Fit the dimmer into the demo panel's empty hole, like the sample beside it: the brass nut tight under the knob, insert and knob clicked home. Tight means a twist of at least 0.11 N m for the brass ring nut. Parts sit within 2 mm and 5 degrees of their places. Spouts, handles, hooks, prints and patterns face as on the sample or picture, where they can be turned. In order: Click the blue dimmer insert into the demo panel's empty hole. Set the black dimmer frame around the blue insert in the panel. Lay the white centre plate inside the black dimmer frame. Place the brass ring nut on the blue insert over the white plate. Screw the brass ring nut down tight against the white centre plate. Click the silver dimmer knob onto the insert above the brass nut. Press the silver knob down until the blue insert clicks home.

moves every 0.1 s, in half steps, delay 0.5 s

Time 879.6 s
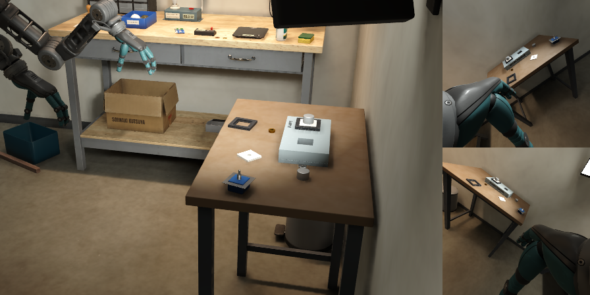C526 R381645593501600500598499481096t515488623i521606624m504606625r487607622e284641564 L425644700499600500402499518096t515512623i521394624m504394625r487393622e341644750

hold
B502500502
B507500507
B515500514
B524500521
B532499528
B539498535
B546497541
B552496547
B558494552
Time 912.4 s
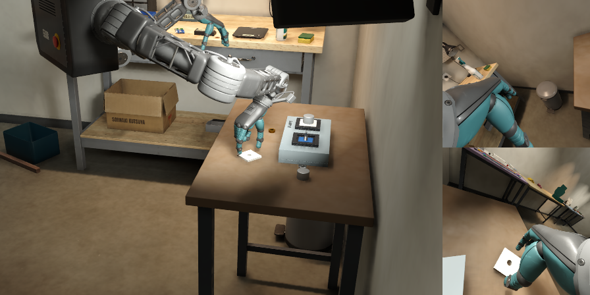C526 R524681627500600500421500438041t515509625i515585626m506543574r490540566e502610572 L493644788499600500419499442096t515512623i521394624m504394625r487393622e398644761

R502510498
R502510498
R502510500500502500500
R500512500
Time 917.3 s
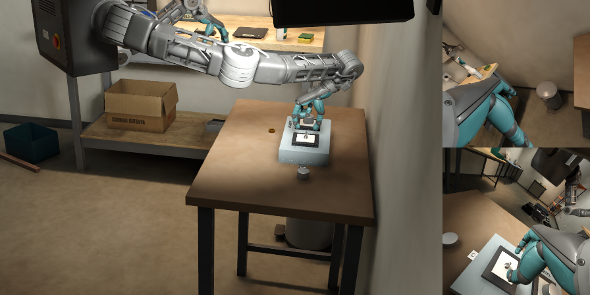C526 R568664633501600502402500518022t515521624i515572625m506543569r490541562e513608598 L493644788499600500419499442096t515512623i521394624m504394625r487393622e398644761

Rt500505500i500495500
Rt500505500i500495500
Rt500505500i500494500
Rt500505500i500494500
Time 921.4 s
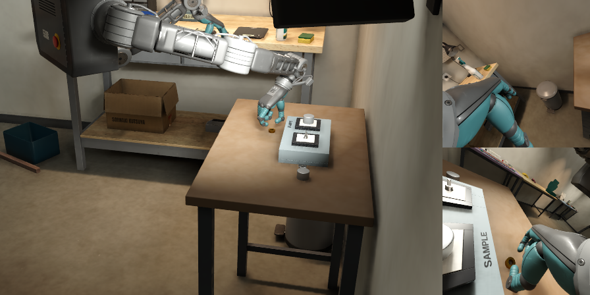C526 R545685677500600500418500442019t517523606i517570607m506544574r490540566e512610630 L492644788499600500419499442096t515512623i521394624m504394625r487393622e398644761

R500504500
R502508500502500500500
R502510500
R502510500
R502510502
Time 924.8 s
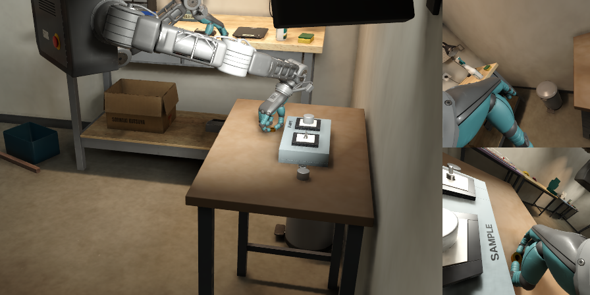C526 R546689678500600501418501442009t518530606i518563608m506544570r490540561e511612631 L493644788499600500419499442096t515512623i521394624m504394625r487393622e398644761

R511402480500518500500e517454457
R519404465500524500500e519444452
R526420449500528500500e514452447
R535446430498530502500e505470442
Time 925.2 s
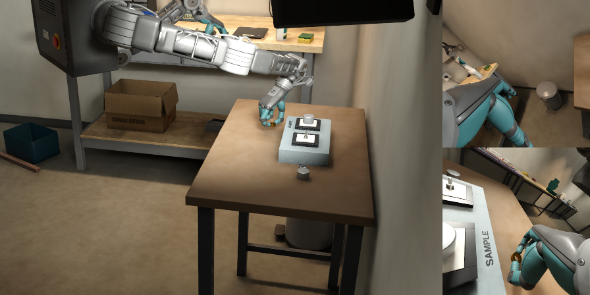C526 R546681678500600501418501443008t518530606i518563608m506544566r490541559e513608627 L492644788499600500419499442096t515512623i521394624m504394625r487393622e398644761

R541470415498532502500e501488441
R549496401500532500500e501494443
R552516397500530500500
R549532401500524500500
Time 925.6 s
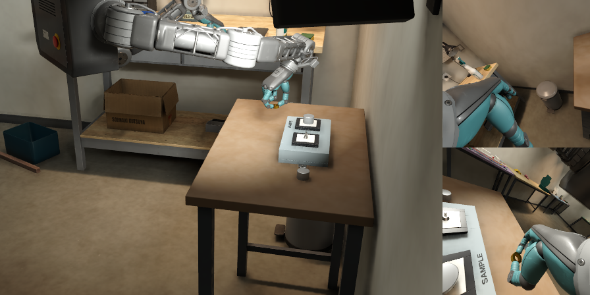C526 R549662672501600501411501455009t518530606i518563608m506545564r490542558e516599617 L493644788500600500419499442096t515512623i521394624m504394625r487393622e398644761

R545540412498520500500
R537542427498512500500
R529536443500506500500
R520528460
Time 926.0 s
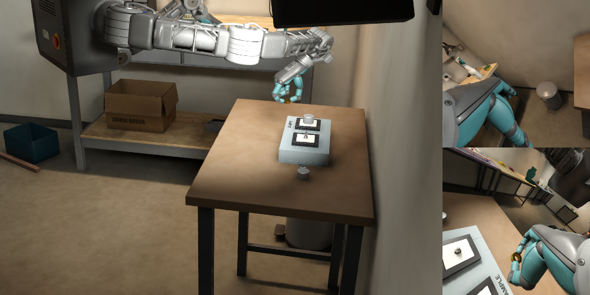C526 R558657655501600501403501476009t518530606i518563608m506545564r490542558e516597606 L493644788500600500419499442096t515512623i521394624m504394625r487393622e398644761

R512522476
R505514491
R502506498
hold
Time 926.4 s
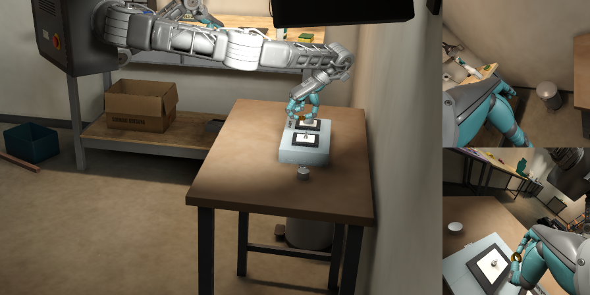C526 R566665638500600500401500488009t518530606i518563608m506545564r490542558e515600604 L492644787499600500419499442096t515512623i521394624m504394625r487393622e398644761

hold
hold
R498502500
R496506503
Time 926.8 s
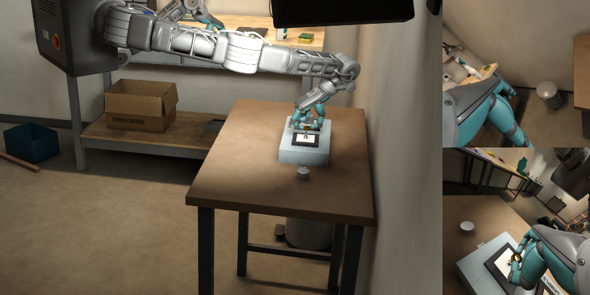C526 R569669633500600501401500488009t518530606i518563608m506545564r490542558e515602605 L492644788499600500419499442096t515512623i521394624m504394625r487393622e398644761

R496510503
R498510502
R500510500
R500510500
R500510500
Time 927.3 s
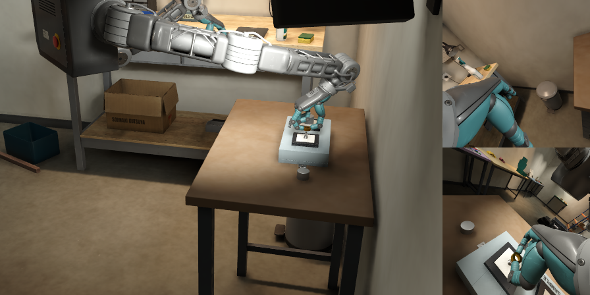C526 R568669633500600501401500488009t518530606i518563608m506545564r490542558e515602605 L493644787499600500419499442096t515512623i521394624m504394625r487393622e398644761

R500510500
R500512500
R500512500
R500512500
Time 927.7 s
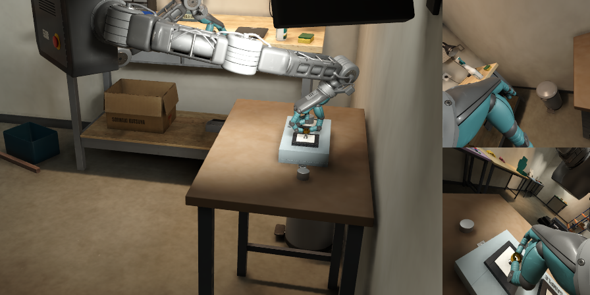C526 R568672633500600501401500488009t518530606i518563608m506545564r490542558e515603606 L493644787499600500419499442096t515512623i521394624m504394625r487393622e398644761

R500510500t499501499i501495497r500501499
R500508500
hold
R500500500
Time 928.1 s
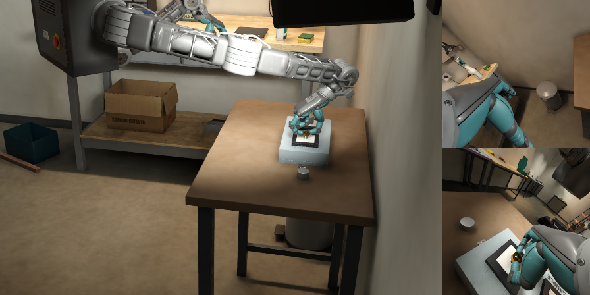C526 R568674633500600501401500488009t518530606i518563608m506545564r490542558e515604607 L493644787499600500419499442096t515512623i521394624m504394625r487393622e398644761

hold
hold
hold
hold
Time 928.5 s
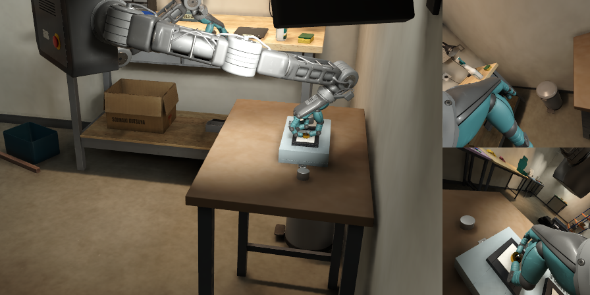C526 R568675633500600501401500488009t518530606i518563607m506545564r490543557e515605607 L493644787499600500419499442096t515512623i521394624m504394625r487393622e398644761

hold
R500500500500504500500
R502500500500522500500
R502500500500546500500
R502502500500574498500
R504502497500594498500
R504500497500604498500e481496404
R503502495500606500500
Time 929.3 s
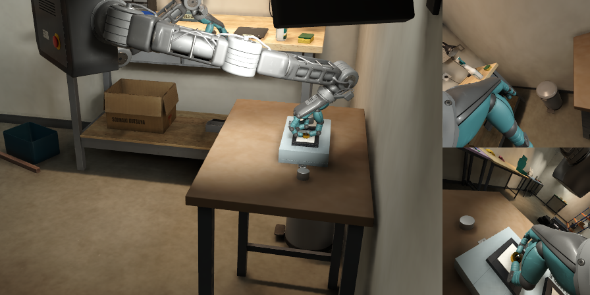C526 R568675633500600501400500494009t518530606i518563607m506545564r490543557e515605607 L493644787499600500419499442096t515512623i521394624m504394625r487393622e398644761

R503502495500606500500
R501500496500606498500
R501500494500606498500
R501500494502606498500
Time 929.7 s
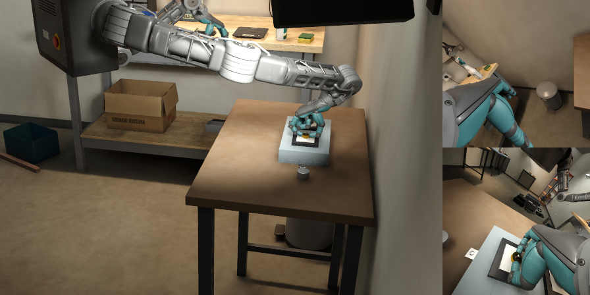C526 R569675633501600500414501551009t517530606i518563607m506545564r490543557e513605594 L492644788499600500419499442096t515512623i521394624m504394625r487393622e398644761

R499502494502600498500
R499500494502594498500
R499502494500582498500
R497502496500570498500
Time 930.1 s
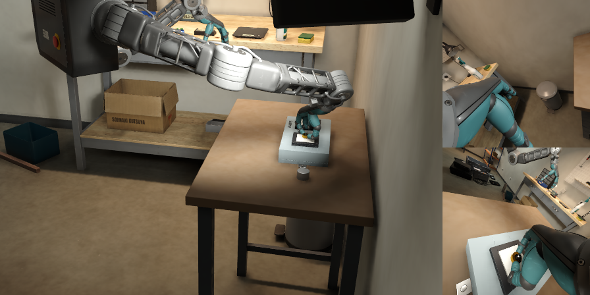C526 R570675633500600499471501596009t517530606i518563607m506545564r490543557e504603572 L492644788499600500419499442096t515512623i521394624m504394625r487393622e398644761

R498500498500546500500
R498500498502522500500
hold
hold
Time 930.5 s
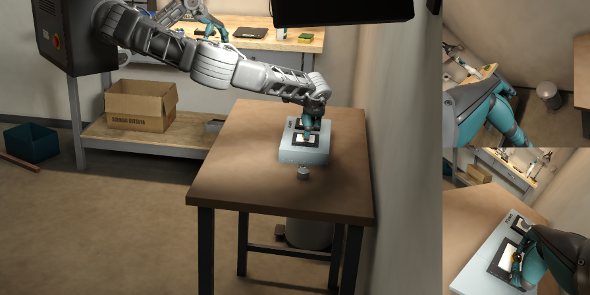C526 R570674632500600499536501593009t517530606i518563607m506545564r490543557e496596559 L492644788499600500419499442096t515512623i521394624m504394625r487393622e398644761

hold
Rt500501500i500497499
R500500498498496500500t500499500i500501500
R500500498498478500500t500497500i500502500
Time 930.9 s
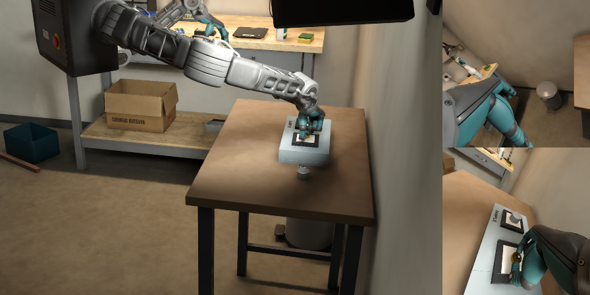C526 R570674632500600500555500584009t517530606i518563608m506545564r490543557e494595557 L493644788499600500419499442096t515512623i521394624m504394625r487393622e398644761

R500500500500456500500t500495500i500504500
R500500502500436500500t500497500e522514527
R502500502502422502500
R503500504502412502500i500501500m500499503r500499503
R501502504500404500500i499501500m500500506r500499505
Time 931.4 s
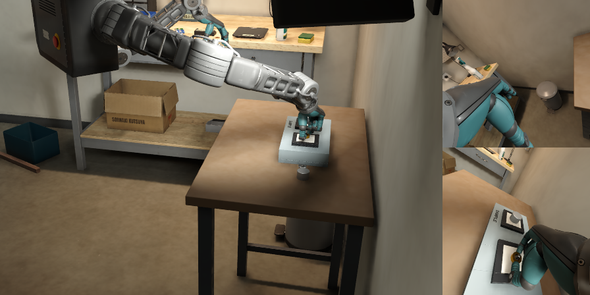C526 R570674632500600499550501587011t517529606i518565608m506545564r490543557e495595557 L492644788499600500419499442096t515512623i521394624m504394625r487393622e398644761

R501500504500398500500m500500506r500498506e548530588
R501500504500398500500m500500506r500499505
R501500504500398500500r500499504
R498502502498398500500
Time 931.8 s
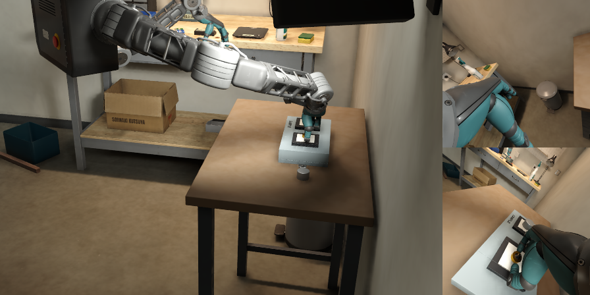C526 R570675632500600500501500600015t517526606i518568608m506544565r490542558e500599565 L493644787499600500419499442096t515512623i521394624m504394625r487393622e398644761

R496502501498396500500m500500501e536502612
R496502501496398501500m500500501
R500500500496408501500
R500500500496426501500
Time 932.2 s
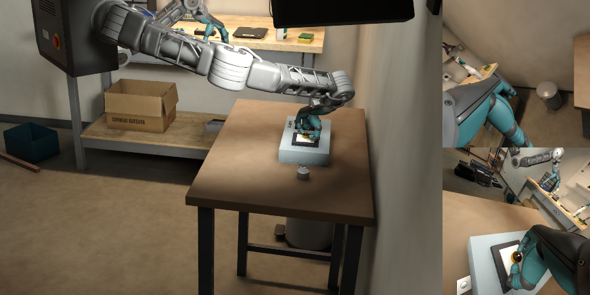C526 R570675633501600501436500577016t517526606i517568608m506544573r490540565e509605584 L493644787499600500419499442096t515512623i521394624m504394625r487393622e398644761

R500500498498452500500
hold
hold
hold
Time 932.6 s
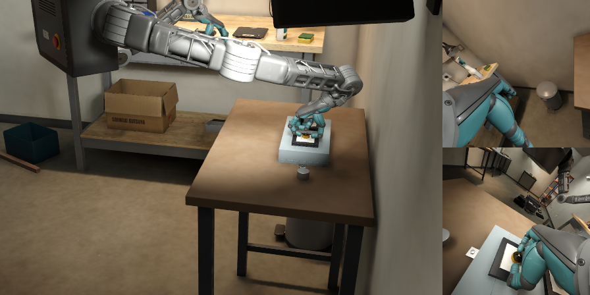C526 R569675633500600501402500518016t517526606i517569608m506544574r490540566e514606604 L493644788499600500419499442096t515512623i521394624m504394625r487393622e398644761

Rt500501500i500499500
Rt501505500i501495500
hold
R500500500500498500500t500504500i500495500
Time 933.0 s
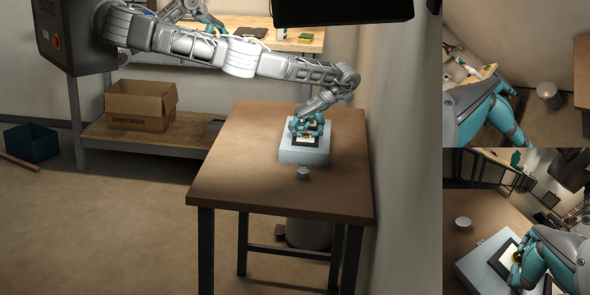C526 R569675633500600501400500497016t517526606i517569608m506544574r490540566e515605607 L493644787499600500419499442096t515512623i521394624m504394625r487393622e398644761

Rt500501500i500501500
Rt499499499i500497498
Rt500502498i501494497m500500497r500500497
Rt500504498i501492497
Rm500500497r500500497
